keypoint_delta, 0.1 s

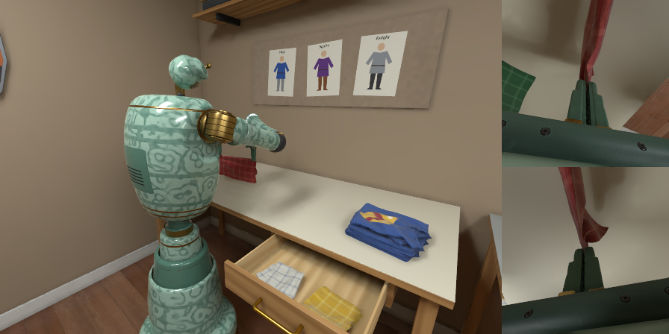R 13 349 1322, 0 100 -1, 44 1 90, 2. L -197 346 1424, 1 100 -1, -43 0 -90, 2. Base. Camera 1320, 0 29 96, 100 1 0

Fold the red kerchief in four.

R510502509504499505497499498 L500502491500499494499499505 B500500500
